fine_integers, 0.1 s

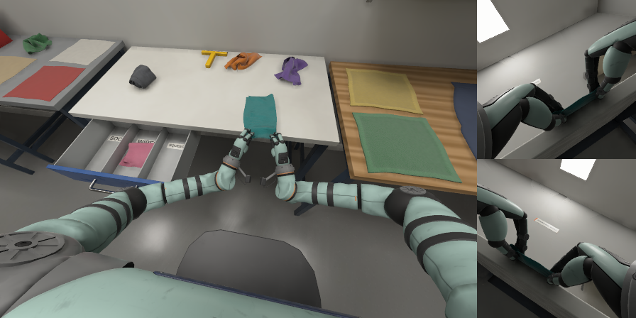R 538 -32 825, 90 37 -24, 26 0 97, 0, tips 10 32 105, 14 44 105, 0 45 107. L 540 46 824, 90 -37 -24, -26 0 -97, 0, tips 13 -33 104, 18 -44 105, 3 -46 105. Base. Head 10 50. Camera 157 13 1306, 49 11 -87, 17 -98 -3
53829,-3177,82538,12327,16690,13934,0,981,3181,10546,1403,4359,10549,34,4469,10733,54024,4590,82350,-12370,16653,-13901,0,1278,-3313,10408,1784,-4430,10531,315,-4571,10493,0,0,0,1744,8720

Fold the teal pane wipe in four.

54289,-3262,83327,12844,17047,13745,0,1513,5532,9583,1619,3114,10033,361,3306,10152,54410,4641,83231,-12896,17039,-13673,0,1477,-4905,9775,1665,-3263,10029,355,-3997,10208,-4,1,-1,1751,8718
